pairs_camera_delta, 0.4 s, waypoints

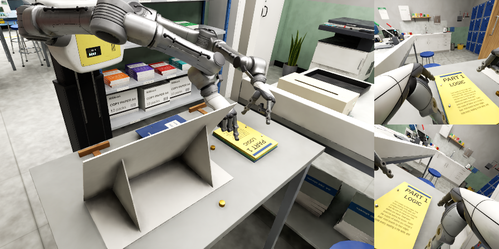R 143 24 874, 9 85 53, 59 38 -71, 71, tips 9 -10 133, 17 108 136, 7 47 81, -11 43 72. L 285 -35 977, -39 91 11, -68 -37 64, 73, tips 9 10 133, 16 -112 134, 6 -47 81, -11 -43 71. Base. Camera 565, 4 -84 -55

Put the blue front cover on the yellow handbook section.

R: position x=-149 y=-30 z=+38 rotation rx=+4.0 ry=+0.1 rz=-1.0 grip=+1 thumb thumb_x=+1 thumb_y=+0 thumb_z=+0 index index_x=+0 index_y=+5 index_z=-2 middle middle_x=+0 middle_y=+0 middle_z=+0 ring ring_x=+1 ring_y=+0 ring_z=+0 | L: position x=-122 y=-40 z=+53 rotation rx=+8.0 ry=+2.4 rz=-4.8 grip=-1 thumb thumb_x=+0 thumb_y=+0 thumb_z=+0 index index_x=+0 index_y=+0 index_z=+0 middle middle_x=+0 middle_y=+0 middle_z=+0 ring ring_x=+1 ring_y=+0 ring_z=+0 | base forward=+0 left=+0 turn_left=+0.0
